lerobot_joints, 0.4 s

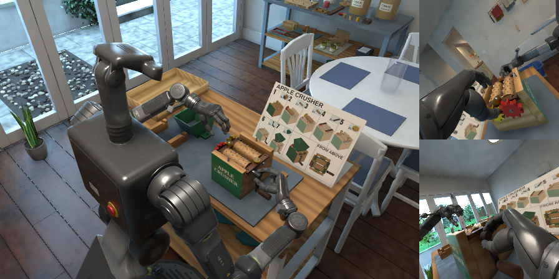R joints 7 20 1 87 119 -65 -36, 433 -143 128, -6 98 -19, 82 16 55, 18, tips 14 29 125, 25 60 125, 7 62 126, -10 43 56, -22 42 51. L joints 32 36 -24 107 97 -63 -44, 439 81 207, 13 -54 -83, -18 81 -56, 59, tips 15 -10 124, 24 -84 126, 6 -84 125, -10 -40 66, -21 -39 60. Torso joints 324. Base. Camera -295 -637 1035, 53 55 -65, 72 -69 0
{"right_j1.pos": 6.7, "right_j2.pos": 19.7, "right_j3.pos": 1.1, "right_j4.pos": 87.0, "right_j5.pos": 119.3, "right_j6.pos": -65.2, "right_j7.pos": -35.7, "right_grip.pos": 18, "right_thumb_x.pos": 14.1, "right_thumb_y.pos": 28.6, "right_thumb_z.pos": 125.1, "right_index_x.pos": 24.8, "right_index_y.pos": 60.5, "right_index_z.pos": 125.4, "right_middle_x.pos": 6.7, "right_middle_y.pos": 62.1, "right_middle_z.pos": 125.9, "right_ring_x.pos": -10.4, "right_ring_y.pos": 43.2, "right_ring_z.pos": 55.9, "right_little_x.pos": -22.0, "right_little_y.pos": 41.5, "right_little_z.pos": 51.0, "left_j1.pos": 32.2, "left_j2.pos": 36.5, "left_j3.pos": -23.7, "left_j4.pos": 106.9, "left_j5.pos": 97.1, "left_j6.pos": -63.1, "left_j7.pos": -44.5, "left_grip.pos": 62, "left_thumb_x.pos": 14.9, "left_thumb_y.pos": -9.7, "left_thumb_z.pos": 124.4, "left_index_x.pos": 23.6, "left_index_y.pos": -84.2, "left_index_z.pos": 125.9, "left_middle_x.pos": 6.2, "left_middle_y.pos": -84.2, "left_middle_z.pos": 125.3, "left_ring_x.pos": -9.9, "left_ring_y.pos": -40.1, "left_ring_z.pos": 66.4, "left_little_x.pos": -20.8, "left_little_y.pos": -38.8, "left_little_z.pos": 59.8, "t1.pos": 324.3, "forward.pos": 0.0, "left.pos": 0.0, "turn_left.pos": 0.0}

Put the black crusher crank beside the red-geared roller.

{"right_j1.pos": 6.6, "right_j2.pos": 19.7, "right_j3.pos": 1.0, "right_j4.pos": 87.2, "right_j5.pos": 119.2, "right_j6.pos": -65.0, "right_j7.pos": -35.6, "right_grip.pos": 28, "right_thumb_x.pos": 14.5, "right_thumb_y.pos": 23.1, "right_thumb_z.pos": 124.5, "right_index_x.pos": 24.7, "right_index_y.pos": 67.4, "right_index_z.pos": 125.3, "right_middle_x.pos": 6.7, "right_middle_y.pos": 68.9, "right_middle_z.pos": 125.2, "right_ring_x.pos": -10.4, "right_ring_y.pos": 42.4, "right_ring_z.pos": 57.3, "right_little_x.pos": -21.5, "right_little_y.pos": 41.5, "right_little_z.pos": 51.1, "left_j1.pos": 23.9, "left_j2.pos": 32.1, "left_j3.pos": -21.6, "left_j4.pos": 103.6, "left_j5.pos": 101.0, "left_j6.pos": -58.9, "left_j7.pos": -56.8, "left_grip.pos": 62, "left_thumb_x.pos": 15.0, "left_thumb_y.pos": -9.4, "left_thumb_z.pos": 124.4, "left_index_x.pos": 23.7, "left_index_y.pos": -84.3, "left_index_z.pos": 125.9, "left_middle_x.pos": 6.3, "left_middle_y.pos": -84.2, "left_middle_z.pos": 125.6, "left_ring_x.pos": -9.8, "left_ring_y.pos": -40.4, "left_ring_z.pos": 66.1, "left_little_x.pos": -21.2, "left_little_y.pos": -38.8, "left_little_z.pos": 59.8, "t1.pos": 324.3, "forward.pos": -0.1, "left.pos": 0.2, "turn_left.pos": 0.0}
